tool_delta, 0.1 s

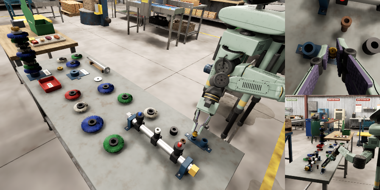R 279 551 464, -36 77 -52, -83 0 56, 14. Base. Camera 617, 3 61 79, 100 -5 0

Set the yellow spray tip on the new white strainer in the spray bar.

R531509477499500501496
